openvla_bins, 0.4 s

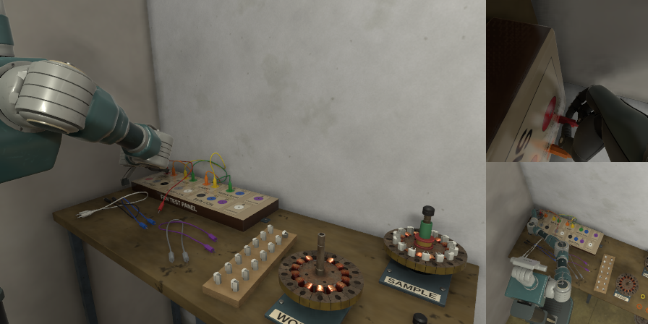R -318 36 1305, 77 35 53, -47 -26 85, 2, tips 16 35 106, 18 59 109, 6 45 63, -10 43 56, -22 42 51. Base. Camera 439, -3 -96 -28

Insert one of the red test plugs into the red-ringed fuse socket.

128 128 128 128 128 128 27 128 121 128 127 135 127 128 127 131 128 126 129 128 127 130 128 128 128
